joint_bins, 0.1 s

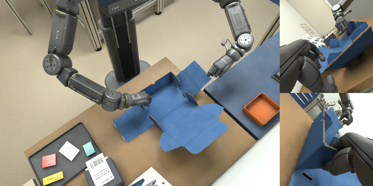R joints 35 42 -50 88 104 -52 -80, 503 -110 51, 19 33 -92, -1 94 34, 0, tips 6 35 103, 18 38 102, 7 46 106, -9 36 47, -18 35 42. L joints 50 52 -64 72 140 -58 -92, 545 209 101, 11 -48 -87, -19 85 -50, 21, tips 13 -16 90, 14 -62 91, 5 -36 62, -8 -34 55, -18 -33 50. Torso joints 801. Base. Camera 893 -281 938, -45 17 -88, 45 89 -6

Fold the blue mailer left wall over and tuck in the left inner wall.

128 128 128 128 128 128 128 1 129 128 128 128 128 128 128 128 128 128 128 128 128 128 128 127 126 128 128 127 130 128 48 127 136 131 127 119 132 128 128 130 128 128 131 128 129 131 128 128 128 128
